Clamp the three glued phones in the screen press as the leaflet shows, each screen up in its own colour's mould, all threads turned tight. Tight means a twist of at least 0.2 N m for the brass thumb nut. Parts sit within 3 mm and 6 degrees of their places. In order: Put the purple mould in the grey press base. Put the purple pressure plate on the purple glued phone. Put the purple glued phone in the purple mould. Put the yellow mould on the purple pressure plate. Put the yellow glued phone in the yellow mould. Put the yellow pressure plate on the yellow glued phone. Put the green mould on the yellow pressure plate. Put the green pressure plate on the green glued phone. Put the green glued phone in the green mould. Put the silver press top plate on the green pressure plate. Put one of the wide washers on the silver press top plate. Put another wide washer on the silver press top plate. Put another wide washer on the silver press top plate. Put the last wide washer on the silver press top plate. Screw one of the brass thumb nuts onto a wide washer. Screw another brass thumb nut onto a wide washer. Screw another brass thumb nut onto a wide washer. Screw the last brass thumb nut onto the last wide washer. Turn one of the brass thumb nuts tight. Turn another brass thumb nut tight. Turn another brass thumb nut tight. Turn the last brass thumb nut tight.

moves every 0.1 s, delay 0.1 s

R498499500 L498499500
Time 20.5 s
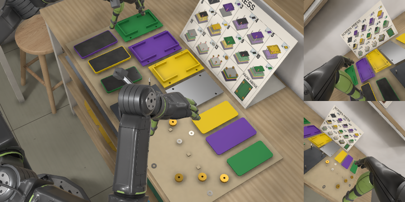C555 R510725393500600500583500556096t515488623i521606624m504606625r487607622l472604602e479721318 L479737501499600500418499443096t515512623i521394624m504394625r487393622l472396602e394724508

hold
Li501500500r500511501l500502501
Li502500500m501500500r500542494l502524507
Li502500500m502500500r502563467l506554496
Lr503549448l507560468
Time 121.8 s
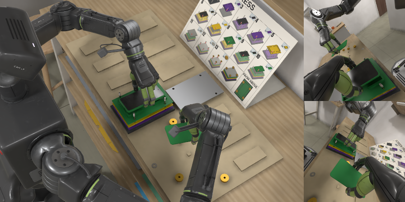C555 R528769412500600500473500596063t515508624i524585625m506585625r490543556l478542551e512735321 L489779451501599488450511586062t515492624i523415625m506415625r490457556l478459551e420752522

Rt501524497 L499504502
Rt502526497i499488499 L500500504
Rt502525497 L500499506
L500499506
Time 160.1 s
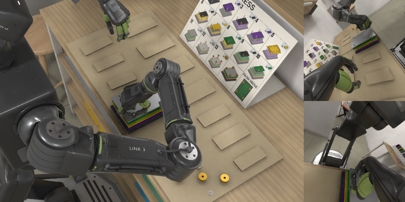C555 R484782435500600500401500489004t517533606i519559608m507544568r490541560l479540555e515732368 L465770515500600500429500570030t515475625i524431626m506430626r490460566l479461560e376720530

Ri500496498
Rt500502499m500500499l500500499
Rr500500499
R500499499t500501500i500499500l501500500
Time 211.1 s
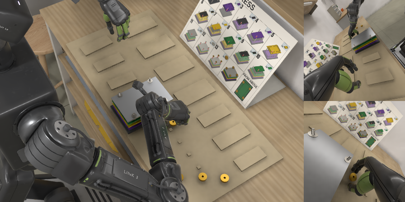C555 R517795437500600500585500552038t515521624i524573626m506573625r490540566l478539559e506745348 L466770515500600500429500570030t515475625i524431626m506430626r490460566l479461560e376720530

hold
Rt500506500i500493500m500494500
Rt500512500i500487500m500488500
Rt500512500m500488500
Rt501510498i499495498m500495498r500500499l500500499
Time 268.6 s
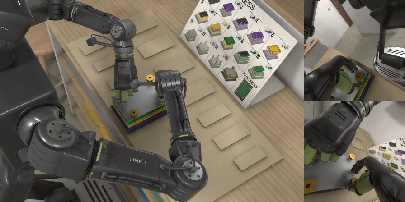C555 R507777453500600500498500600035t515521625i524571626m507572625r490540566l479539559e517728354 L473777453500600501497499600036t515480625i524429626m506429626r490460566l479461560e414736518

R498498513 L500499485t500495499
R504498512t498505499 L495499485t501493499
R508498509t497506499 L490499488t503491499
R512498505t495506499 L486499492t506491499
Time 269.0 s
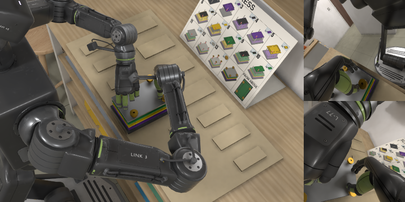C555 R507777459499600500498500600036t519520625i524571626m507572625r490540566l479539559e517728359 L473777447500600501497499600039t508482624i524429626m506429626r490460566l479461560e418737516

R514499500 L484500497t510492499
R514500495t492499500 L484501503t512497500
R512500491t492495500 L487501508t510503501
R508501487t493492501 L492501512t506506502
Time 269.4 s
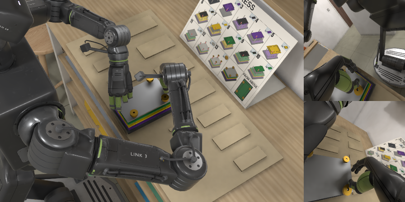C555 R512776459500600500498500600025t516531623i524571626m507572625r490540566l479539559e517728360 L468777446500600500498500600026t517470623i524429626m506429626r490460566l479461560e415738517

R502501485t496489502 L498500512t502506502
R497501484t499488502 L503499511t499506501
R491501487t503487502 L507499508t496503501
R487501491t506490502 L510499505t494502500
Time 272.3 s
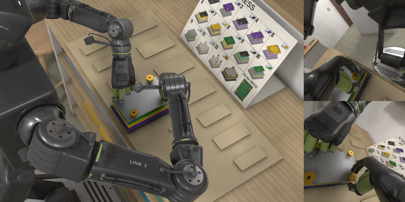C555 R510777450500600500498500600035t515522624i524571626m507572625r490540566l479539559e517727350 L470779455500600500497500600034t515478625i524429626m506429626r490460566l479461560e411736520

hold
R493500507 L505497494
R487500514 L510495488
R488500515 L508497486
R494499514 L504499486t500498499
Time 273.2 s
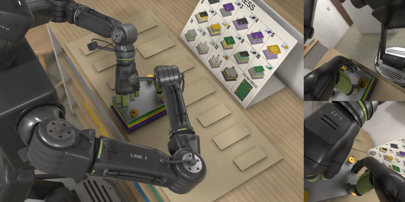C555 R506778458499600500498500600038t518519625i524571626m507572625r490540566l479539559e517729359 L474778448500600501497499600040t509483625i524429626m506429626r490460566l479461560e418737516

R514498500t493504500 L484500497t511492499
R514499495t492500500 L484501503t512497500
R512501490t492496501 L488501509t509503501
R508501487t493492501e502496488 L493501512t505506502
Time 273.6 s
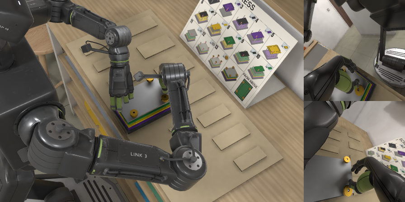C555 R511777460500600500498500600026t517531623i524571626m507572625r490540566l479539559e517728360 L468777446500600500498500600026t516469622i524429626m506429626r490460566l479461560e415738517

R502501485t496489502 L498500512t499506502
R497501484t499487502 L503499511t496506501
R491501487t503487502 L507498508t495503500
R487501491t506490501 L510499505t494503500
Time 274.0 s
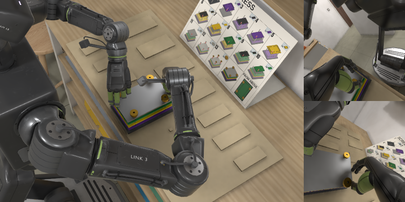C555 R513777456500600500498500600028t508529623i524571626m507572625r490540566l479539559e517727355 L467778451500600500497500600032t520475624i524429626m506429626r490460566l479461560e411737519

R485500497t508494501 L512499501500500499500t493502500
R487499503t508499501 L513499496t492500500
R491499507t504503500 L511499491
R494499510t502505500 L506499487t495495499
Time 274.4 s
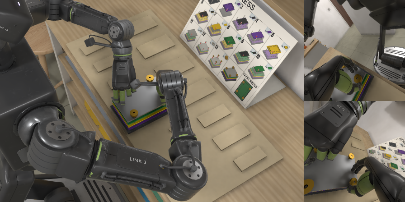C555 R507777454500600500498500600042t515515625i524571626m507572625r490540566l479539559e517728354 L472778452500600500497500600039t516483625i524429626m506429626r490460566l479461560e414737518

R498499511t500506499 L500499486t499495499
R502498511t498508499 L495499486t501494499
R507499509t496507499 L491499489t503495500
R511499506 L487499493t506496500
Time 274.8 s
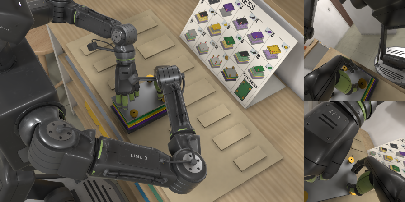C555 R506778458499600500498500600037t519519625i524571626m507572625r490540566l479539559e517729359 L473778447500600500497500600036t508479624i524429626m506429626r490460566l479461560e417738516

R514499501t493505499 L485500498t508497501
R515499496t491501500 L485501503t510500501
R512500490t491497500 L488501509t510505502
R507501487t493492501 L492501513t507508502
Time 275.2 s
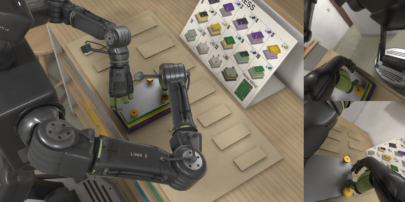C555 R511777460500600500498500600026t518531623i524571626m507572625r490540566l479539559e517728360 L468777446501600500498500600026t512469623i524429626m506429626r490460566l479461560e414738517

R501501485t496490501 L498501513t503510502
R496501485t499488502 L503500513t500510501
R491501488t502488502 L507499509t498507500e502495502
R487501491t505490502 L510499505t496504500e507495500
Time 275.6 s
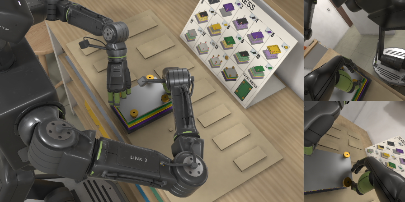C555 R513777455500600500498500600030t508526623i524571626m507572625r490540566l479539559e517728355 L467778451500600500497500600034t520478625i524429626m506429626r490460566l479461560e411737519

R484500496t508494501 L511499500t496502500
R485500502t508499501 L511499496t496499500
R489499507t505502500 L508499492t496497499
R493499510t503504500 L505499489t497495499
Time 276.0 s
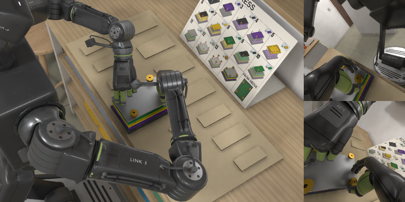C555 R508778453500600500498500600042t514515625i524571626m507572625r490540566l479539559e517729354 L472778452500600500497500600040t517484625i524429626m506429626r490460566l479461560e414736518

R498499512t502505500 L501499487t498493499
R503499511t500506499 L496499486t500491499
R507499508t498506499e502495509 L490499488t502490499
R511498505t496506499 L486499491t505489499
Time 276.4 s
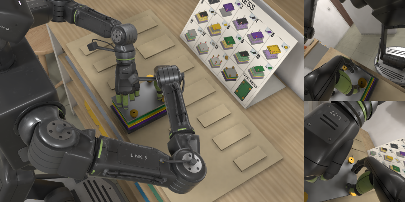C555 R507778459500600500498500600038t520518625i524571626m507572625r490540566l479539559e517729359 L474778448500600500497500600041t509484624i524429626m506429626r490460566l479461560e417737517

R514498500t494504500 L484500496t509490500
R514499495t492500500 L484501502t512495501
R511501490t491496500 L487501508t511501501
R507502487t491492501 L492501512t508506501
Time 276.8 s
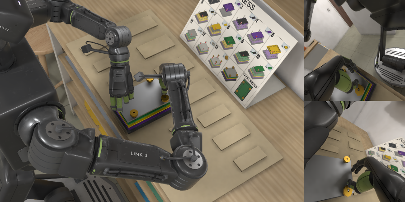C555 R511777460500600500498500600026t520531623i524571626m507572625r490540566l479539559e517727360 L469778446501600500498500600025t513468623i524429626m506429626r490460566l479461560e415738518

R502502485t494488502 L498500513t503508501
R497502484t497486502 L503500512t500508501
R490501486t501486502 L507499508t498506501
R487501489t505489501 L509498506t496504501
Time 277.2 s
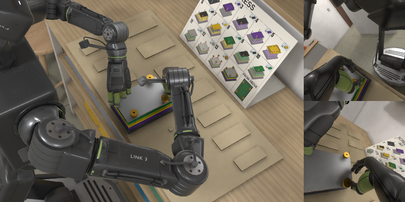C555 R513777455500600500498500600031t508526623i524571626m507572625r490540566l479539559e517727356 L467778451500600500497500600032t521475624i524429626m506429626r490460566l479461560e411737520

R490500490t507494501 L506499507t494503501
R497500489500497500500t506500500 L501500509500498500500t494500500
R499500492500484500500t503505500e503490497 L499501507500485500500t496499500
R500500497500469500500t501506500 L499500503500472500500t499498500
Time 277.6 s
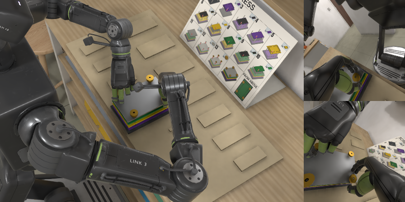C555 R510778450500600500496500600041t514516625i524571626m507572625r490540566l479539559e517727351 L470778455500600500496500600037t516480625i524429626m506429626r490460566l479461560e411736520

R500499499500461500500t500505500 L498499500500466500500
R499499500500458500500 L498500499500462499500
R500499500501455500500i500500499 L499499499500459499500
R500499500501451500500 L499499499500457500500
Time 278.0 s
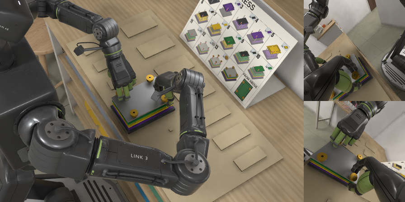C555 R510778450500600499445501583035t515522625i524571626m507572625r490540566l479539559e518725358 L470779456500600501448499586035t515478625i524429626m506429626r490460566l479461560e400737522

R500499500500447500500 L499500499500453500500
R499499501500445499500 L499499499500451499500
R499499500500444499500e491484556 L499499499500451499500
R499499500500445499500 L499499498500451499500
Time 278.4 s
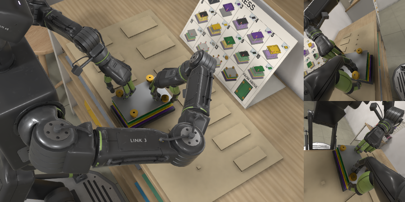C555 R510778450500600500402500520035t515522625i524571625m507572625r490540566l479539559e516724378 L470779456500600500406500533035t515478625i524429626m506429626r490460566l479461560e395745518

R500499500500446499500 L500499498500451500500
R500499499500460499500 L500499498501464500500
R500499498499479499500 L499500498501481501500
R501499498499488499500e496493511 L499500498501489501500
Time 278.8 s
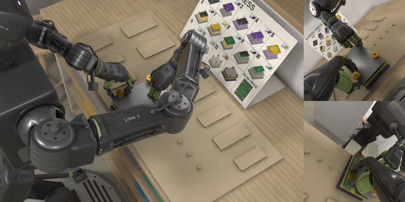C555 R510778451499600501415500448035t515522625i524571625m507572625r490540566l479539559e511719397 L470778456501600499405501467035t515478625i524429626m506429626r490460566l479461560e402759504

R500500499500490499500 L499500498501491501500
R499499499500491499500 L499500499501492500500
R499499499500490500500e497493508 L499499499500492500500
R499499499500490500500 L500499499500492500500
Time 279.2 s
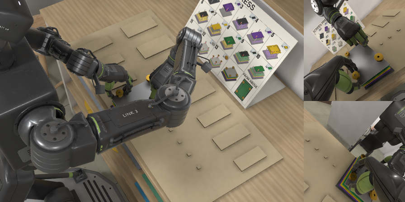C555 R510778450500600500424500434035t515522625i524571625m507572625r490540566l479539559e510717400 L470779455501600500412500453035t515478625i524429626m506429626r490460566l479461560e405762499

R499499499500491499500 L501499498500492500500e511498498
R500500499500491500500 L500499497500492500500e524482514
R500499499500490500500 L501498496500492500500e538460529
R499499499500490500500 L501498498500492500500e548440534
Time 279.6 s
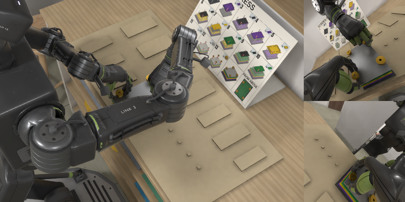C555 R510778450500600500435500424034t515522625i524571625m507572625r490540566l479539559e509715402 L470778455501600499418500443035t515478625i524429626m506429626r490460566l479461560e411759500

R499499500500493500500 L499499502500493501500e538445526
R500499499500497500500 L498500504501495501500
L498499501
hold
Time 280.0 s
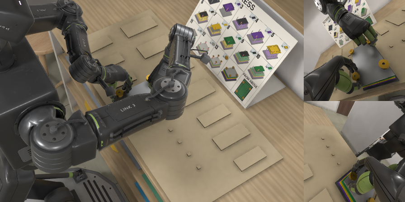C555 R510778451500600500443500417034t515522624i524571625m507572625r490540566l479539559e508714403 L470779455501600500424501435035t515478625i524429626m506428626r490460566l479461560e425740510

hold
hold
hold
hold
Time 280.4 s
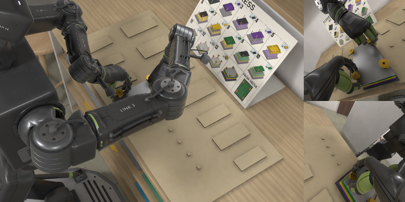C555 R510778450500600500443500418034t515522625i524571625m507572625r490540566l479539559e508714403 L470778455500600500424501434035t515478625i524429626m506428626r490460566l479461560e425740510

R499498499500502499500t500505500i500496500m500495500 L499498498500503500500t500493500i500506500m500506500e501495503
R500497498500505499500 L499498497499506500500
R501497498501507500500t500505500m500495500 L500498497500507500500t500494500i500506500m500506500
R500499499501512500500t500505500i500496500m500495500 L500498498500511500500t500494500i500506500m500506500
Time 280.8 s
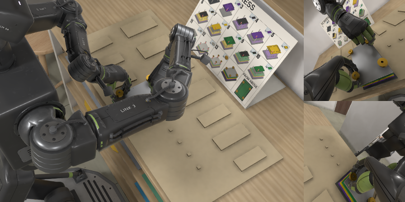C555 R510778450501600500439500420026t515527625i524568625m507567625r490540566l479539559e509714403 L470778455500600500421500439024t515472625i524433626m506434626r490460566l479461560e425739511

R499500499500529500500t500505500m500495500e506504488 L500499499500529501500t500495500i500501500m500501500
R500499498500547500500t500505500i500496501m499500500 L499500499500548501500t500496499i499502499m500502499
R500499498500555500500t501503499i499500500m499498499e517507461 L499500499500555500500t500491497i499505499m500505498r500500498l500500499e460460536
R500499498500555501500t502509497i499497499m500494498r500500498l500500498 L499499499499555500500t500485495i499508498m500509497r500500497l500500497
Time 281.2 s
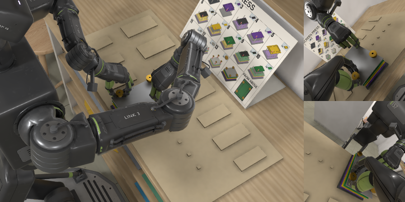C555 R510778450501600500408501461021t514529625i524565626m506566626r490540566l479539559e512716396 L470778455499600500401499487020t516470625i524436626m506434626r490460566l479461560e417730520

R499498498501551501500t502514495i499495497m500491496r500500497 L500498500499551500500t500484494i499508497m500510496r500500497l501500497
R499498498501545500500t502515496i499493498r500500497l500500497e511505455 L500498500499545500500t500484495i499508498m500510496r500500497e491464512
R499498499501540500500t502515496i499493498m500491497r500500497 L500498499499540500500r500500497l501499498
R499498499501536501500r500500497l501501498 L500498499499535500500r500500497l500500498e513461502
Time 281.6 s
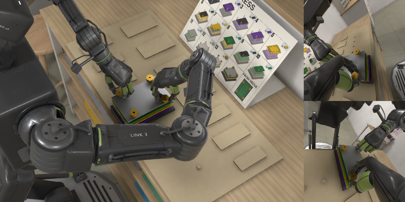C555 R510778450501600499403501526019t514531624i524565625m506564625r490540563l479540557e518719376 L470779455499600501414499551017t516469624i524438625m506436626r490460563l479461557e408714529

R499498499501531501500t502513496i499494498m500492497r500500497l501501498 L500498499499531500500t499483495r500500497l500500498
R499498499501530500500t502510497i499496499m499494498r500500497l500501498 L501498499500530500500t499487496i499504498m500507497r500500497l500500498
R499498499501531500500l500500498e502493475 L501498499500531499500t499488497m500506498l500499498e512501496
R499498499500533500500r500501497l500500498 L501498499500534499500t499486496m500507498r500499498l500499498e507523496
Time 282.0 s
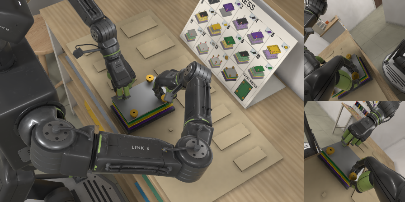C555 R510778450500600500428500570019t515531624i524564625m506564625r490540560l479541554e520720362 L470779455499600500449499586018t516470625i524439625m506436625r491460559l479460554e414700529

R499498499500534500500m500494498l500501498 L501498499499535500500t498484495i499505498m500507497l500499498e510532493
R498499499500535500500 L500498498499536500500t498482494i499506498m500508496r499499499
R498499499500535501500r499501499l500501499e497508488 L500497498500536500500m500508497r499499499l500499499
R498499499500535501500t502511497i499495499e492526489 L501497498500536500500t497483495
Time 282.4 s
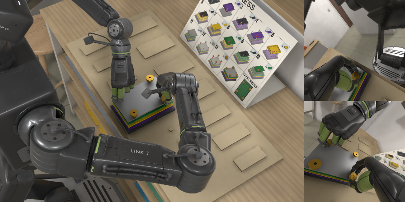C555 R510778450501600500478501598019t514530624i524564625m506564625r490541557l478542552e521715354 L470779455500600500505500600018t517470625i524438625m507437625r490459557l478459551e418710526

R498499499500538500500t503513496m500493497r500501499l500500499e487540494 L501497497500538500500r500498499
R498499500500546500500t503515496i499494498r500502499e480554504 L500498497501546500500
R499498500500548500500m500492497e480548514 L500497497501548500500
R499498499501531500500 L500497497500530501500
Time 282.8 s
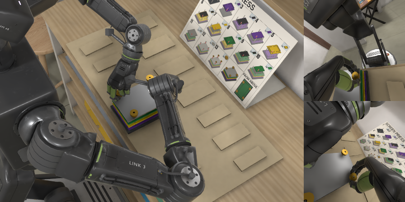C555 R510778450500600500539500592018t513530624i524564625m506564625r490543556l478542551e515731351 L470779455500600500563500578018t517470625i524438625m507437626r490457556l478458551e431711519

Rt504515495 L500497497500511500500
R499498500
Rt504514496m500493497
Rt505516496
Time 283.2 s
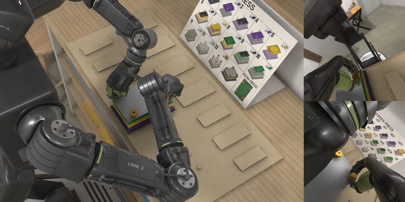C555 R510778450500600501555499583018t513530624i524564625m506564625r490543556l478542551e512738354 L470779455500600499575500566018t517470625i524438625m507436626r490457556l478458551e437711515

R500498499500501500500 Lt495483494
hold
Ri498494498
hold
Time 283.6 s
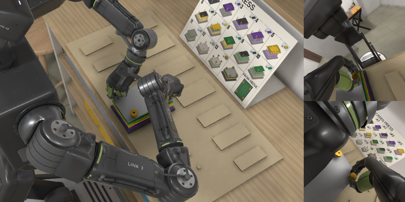C555 R510778450500600501556499583018t515531624i524564625m506563625r490543556l478542551e512738354 L470779455500600500575500566018t517470625i524438625m507436626r490457556l478458551e437711515

hold
R499498499500497500500t502511497i499495499m500495498 L500498498500497500500t496488496i499504499m499506497
R498499499500491500500t501503499i500499499m500498499 L500498499500492500500t499497499i500501500m500502499
R498499499500476500500t500499500i500501500m500501500 L500498499500477500500t500502500i500499500m500499500
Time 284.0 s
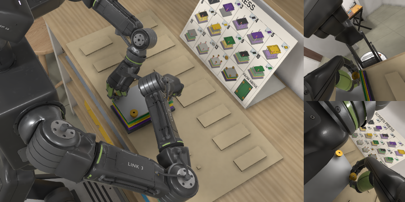C555 R510778450500600500553499585019t515530624i524564625m506564625r490543556l478542551e512738354 L470779456500600499573500568018t517470624i525438625m507436626r490457556l478458551e436711515

R498499499500462500500t500497500i500503500m500503500e511476489 L499499499500461500500t500504500i500497500m500497500
R498499499500457500500t499495500i500504500m500504500e515466494 L499499500500457500500t500505500i500495500m500495500
R500499499500460500500i500503500e515463502 L498499500500460500500t499505500i499495500r500502503l500500503
R501499499500463500500t500497500i500499500e511472508 L498500500500462500500t499502500i499497500r500502506l500501504
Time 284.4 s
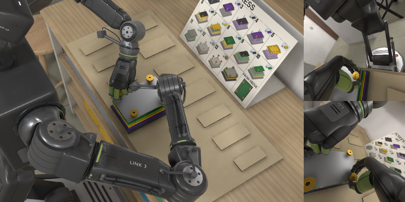C555 R510778450500600500508500600025t515527624i524567625m506567625r490543556l478542551e516728350 L471779455500600500534500594026t517474625i525434625m507432626r490457556l478458551e426712522

R501499499500464500500i500499500r500500503l500499501 L498500500500463500500r500501504l501502506e476492512
R500500499500465500500i500500501m501501500r500499504l501498505 L499499500500465500500r500500502l500501503e481485510
R500499499501466500500i500502501r500497507l500499504 L499499500500466500500r500500502l500500502
R499500499500466500500r500498504l500499503e500502525 L499500499500466500500t499500500m499501499l500500502
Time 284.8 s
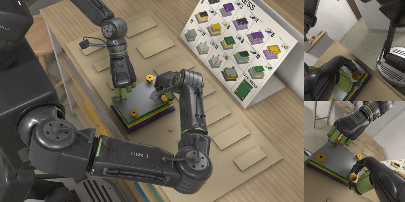C555 R510778450501600500449500586030t515524624i524568625m506569625r490542559l478540554e519721355 L470779456499600500472500596031t516476625i524431625m507430626r490459561l478460557e415708528

R499499500500467500500r500500503l501499504 L498499498500468499500r500500502e490493504
R500498500500468500500r500500502l501499504 L498499499500469499500r500500502
R500499500500470500500r500500502 L499499499500469500500r500500502
R500499500500468499500r500500502 L499499499500468500500r500500502l501501501
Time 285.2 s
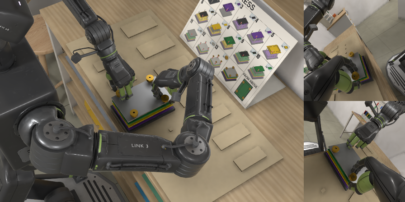C555 R510778450500600500414500551030t515524624i524569626m507570625r490541564l479539559e519722366 L470779455500600500431500572030t515476625i524431625m506431625r490459564l478460558e410706530

R500499500500463499500r500500502l500500501e494494539 L500499499500463500500
R500499500500458499500r500499501 L500499499500457499500r500501501
R499500499500452499500 L500499499500451499500
R499500499500446499500e484490550 L500499498500446499500e532540475
